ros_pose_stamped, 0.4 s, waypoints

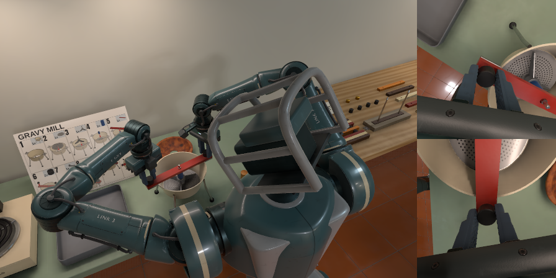R 443 21 183, 0 0 -100, 91 42 0, 26. L 406 249 183, 0 1 -100, 43 -90 0, 26. Base. Camera -297 296 925, 71 -28 -65, -39 -92 -4
right_pose: {position: {x: 0.4434, y: 0.0211, z: 0.1829}, orientation: {x: -0.540, y: -0.842, z: 0.001, w: 0.001}}
right_gripper: {position: 0.0260}
left_pose: {position: {x: 0.4064, y: 0.2493, z: 0.1827}, orientation: {x: -0.975, y: -0.223, z: -0.001, w: 0.003}}
left_gripper: {position: 0.0260}
base: {forward: 0.0000, left: 0.0000, turn_left: 0.000}

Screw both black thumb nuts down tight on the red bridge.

right_pose: {position: {x: 0.4447, y: 0.0202, z: 0.1808}, orientation: {x: -0.824, y: -0.567, z: 0.001, w: -0.003}}
right_gripper: {position: 0.0191}
left_pose: {position: {x: 0.4059, y: 0.2473, z: 0.1829}, orientation: {x: -0.976, y: 0.219, z: 0.004, w: -0.001}}
left_gripper: {position: 0.0199}
base: {forward: -0.0003, left: 0.0002, turn_left: -0.001}
